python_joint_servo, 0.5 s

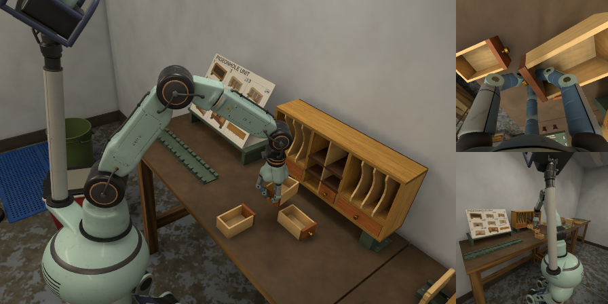R joints 42 22 93 9 56 14, 383 -337 113, 3 0 -100, 50 -87 2, 11, tips 0 -13 146, 12 7 146, -12 7 145. Torso joints 230. Base. Camera -446 -825 943, 63 53 -57, 67 -74 6
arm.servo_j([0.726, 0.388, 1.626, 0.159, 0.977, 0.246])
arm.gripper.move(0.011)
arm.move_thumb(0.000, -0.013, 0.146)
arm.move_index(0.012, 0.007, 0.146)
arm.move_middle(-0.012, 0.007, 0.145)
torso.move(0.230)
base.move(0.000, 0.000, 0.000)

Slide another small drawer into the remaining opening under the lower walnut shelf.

arm.servo_j([0.721, 0.488, 1.451, 0.150, 1.041, 0.448])
arm.gripper.move(0.000)
arm.move_thumb(0.000, 0.004, 0.137)
arm.move_index(-0.010, -0.006, 0.131)
arm.move_middle(0.009, -0.003, 0.132)
